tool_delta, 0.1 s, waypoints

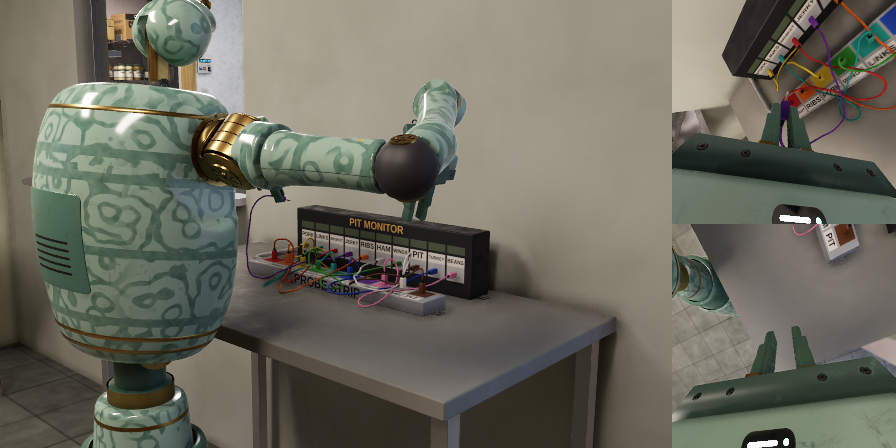R 146 228 1381, -17 96 24, 83 0 56, 23. L -146 267 1915, 23 79 57, -10 60 -79, 11. Base. Camera 1311, 0 18 98, 100 0 0

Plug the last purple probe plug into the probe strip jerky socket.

R500501500500500498500 L544524483505506534489 B500500500
